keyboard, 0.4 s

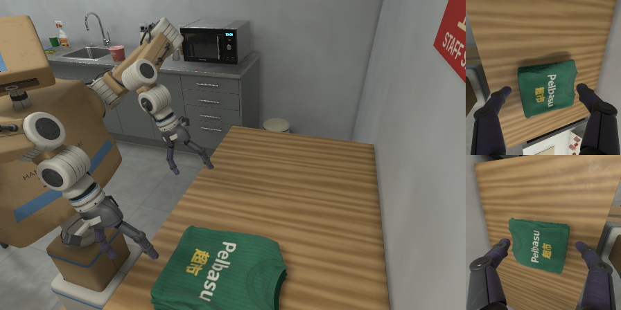R -247 529 404, 33 94 -11, -89 35 29, 111, tips 0 -65 147, 0 63 148. L -147 529 714, 34 93 -11, 89 -36 -29, 111, tips 0 65 147, 0 -63 147. Base. Camera 845, -2 56 83, 100 4 0

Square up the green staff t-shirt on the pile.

R> a3 r11 s8 k1 l1 z15 thumb 0 -2 0 index 0 3 0 L> d3 r11 w8 l2 z15 thumb 0 1 0 index 0 -3 0
